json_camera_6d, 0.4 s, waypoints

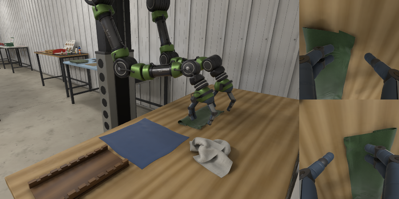R 237 90 858, 2 94 34, -73 -22 65, 61, tips 0 -40 146, 12 39 147, -12 39 146. L 379 38 998, 1 94 34, 78 20 -59, 61, tips 0 40 145, 12 -38 147, -12 -38 147. Base. Camera 1279, -1 -94 -34
{"right": {"position": [0.237, 0.090, 0.858], "rotation": [-0.688, 0.256, -0.679, -0.726, -0.223, 0.651], "gripper": 0.061, "thumb": [0.000, -0.040, 0.146], "index": [0.012, 0.039, 0.147], "middle": [-0.012, 0.039, 0.146]}, "left": {"position": [0.379, 0.038, 0.998], "rotation": [0.623, -0.273, 0.733, 0.782, 0.201, -0.590], "gripper": 0.061, "thumb": [0.000, 0.040, 0.145], "index": [0.012, -0.038, 0.147], "middle": [-0.012, -0.038, 0.147]}, "base": [0.000, 0.000, 0.000]}

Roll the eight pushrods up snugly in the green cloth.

{"right": {"position": [0.206, 0.043, 0.927], "rotation": [-0.688, 0.256, -0.680, -0.726, -0.224, 0.650], "gripper": 0.062, "thumb": [0.000, -0.040, 0.146], "index": [0.012, 0.039, 0.147], "middle": [-0.012, 0.039, 0.146]}, "left": {"position": [0.295, 0.011, 1.015], "rotation": [0.689, -0.257, 0.678, 0.725, 0.228, -0.650], "gripper": 0.062, "thumb": [0.000, 0.041, 0.145], "index": [0.012, -0.039, 0.147], "middle": [-0.012, -0.039, 0.147]}, "base": [0.000, 0.000, 0.000]}
